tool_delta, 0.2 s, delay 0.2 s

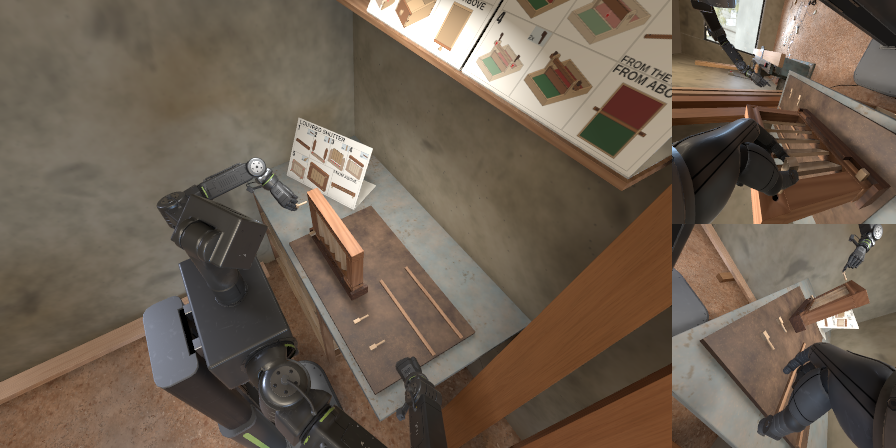R 160 1140 319, 31 94 14, -48 3 88, 42, tips 12 2 105, 13 77 106, 5 36 62, -9 34 56, -18 33 50. L -211 1001 890, 46 85 25, -47 0 88, 3, tips 13 -28 104, 13 -50 105, 5 -37 53, -8 -36 47, -18 -35 43. Base. Camera 1278, -4 78 62, 100 5 0

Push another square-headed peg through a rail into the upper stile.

R500500500500500500501t500500500i500500500m500500499r500500500l500500500 L498500500500500499497t500495499i500505499m500500502r500501502l500500501 B500500500
